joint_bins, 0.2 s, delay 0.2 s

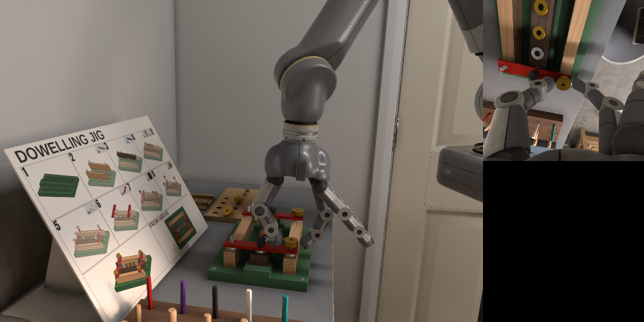R joints 17 25 23 122 -29 40 -158, 514 20 947, 3 -1 -100, -97 23 -3, 30, tips 0 -28 176, 30 123 159, 0 26 178, -30 125 157. Torso joints 798. Base. Camera 743 673 1243, -20 -95 -23, -98 20 2

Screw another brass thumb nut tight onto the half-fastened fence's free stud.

123 127 122 128 133 127 153 16 128 130 127 128 125 130 128 125 127 128 124 131 128 128 128 128
